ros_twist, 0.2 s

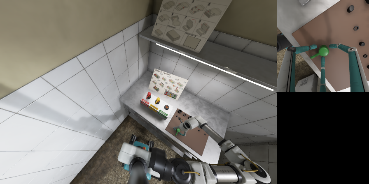R 354 -334 31, 0 0 -100, 18 -98 0, 52, tips 0 -32 199, 29 16 199, -28 17 199. Base. Camera 46 11 1096, 51 17 -84, 31 -95 -1

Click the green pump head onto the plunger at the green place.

twist: {linear: {x: 0.000, y: 0.001, z: -0.007}, angular: {x: 0.00, y: 0.00, z: 0.00}}
gripper: {position: 0.052}
thumb: {thumb_x: 0.000, thumb_y: 0.000, thumb_z: 0.000}
index: {index_x: 0.000, index_y: 0.000, index_z: 0.000}
middle: {middle_x: 0.000, middle_y: 0.000, middle_z: 0.000}
cmd_vel: {linear: {x: 0.000, y: 0.000}, angular: {z: 0.00}}
